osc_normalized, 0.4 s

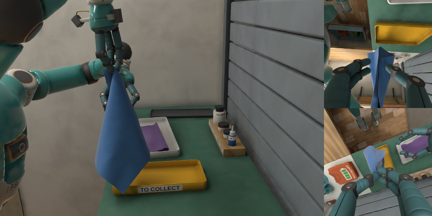R 434 -51 340, 9 0 -100, 35 93 3, 0, tips 0 -5 143, 12 6 145, -12 6 145. L 436 71 192, -3 -80 -60, 100 -4 0, 32, tips 0 25 145, 12 -24 147, -12 -24 146. Base. Camera 497 -819 477, 7 95 -31, 100 -8 -3

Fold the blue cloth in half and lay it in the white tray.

[0.000, 0.000, 0.000, 0.042, 0.006, -0.521, 1.00, 0.000, 0.006, -0.001, 0.000, -0.007, -0.003, 0.000, 0.000, 0.000, 0.011, -0.034, -0.015, -0.014, 0.000, -0.022, 0.49, 0.000, 0.000, 0.000, 0.000, 0.000, 0.000, 0.000, 0.000, 0.000, 0.000, 0.000, 0.000]
